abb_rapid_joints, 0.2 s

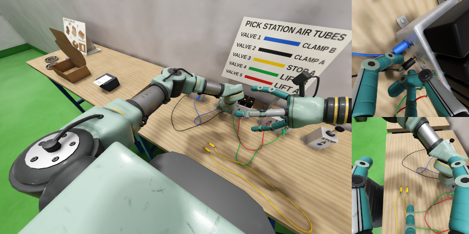R joints 60 34 -35 122 -116 95 -97, 436 -32 318, 9 81 -58, 83 -38 -40, 142, tips 0 -82 147, 71 41 147, -71 41 147. L joints 80 11 -99 68 -143 73 47, 681 43 55, 48 -1 -88, 88 -2 48, 32, tips 0 -28 100, 22 -10 144, -19 -8 145. Torso joints 430. Base. Head 33 52. Camera 90 39 609, 52 33 -79, 54 -84 0
T_ROB_R: MoveAbsJ [59.7,34.2,-34.7,122.2,-115.8,95.3,-96.8], vmax, fine, tool0;
T_ROB_R: g_MoveTo 142.1;
T_ROB_R: Set_thumb [0.0,-81.8,146.7];
T_ROB_R: Set_index [70.7,40.8,146.7];
T_ROB_R: Set_middle [-70.7,40.8,146.7];
T_ROB_L: MoveAbsJ [79.8,11.3,-99.5,68.4,-143.4,73.3,47.2], vmax, fine, tool0;
T_ROB_L: g_MoveTo 32.5;
T_ROB_L: Set_thumb [0.0,-28.3,100.4];
T_ROB_L: Set_index [22.4,-9.7,144.3];
T_ROB_L: Set_middle [-18.5,-7.6,145.3];
Set_torso [430.3];
Set_base [0.0,0.0,0.0];
Set_head [32.6,51.8];

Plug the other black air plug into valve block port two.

T_ROB_R: MoveAbsJ [59.7,34.1,-34.7,122.1,-115.8,95.3,-96.9], vmax, fine, tool0;
T_ROB_L: MoveAbsJ [79.6,11.4,-99.4,68.2,-143.3,73.1,47.1], vmax, fine, tool0;
T_ROB_L: g_MoveTo 27.2;
T_ROB_L: Set_thumb [0.0,-28.2,100.3];
T_ROB_L: Set_index [16.3,-6.4,145.3];
T_ROB_L: Set_middle [-18.0,-7.4,145.3];
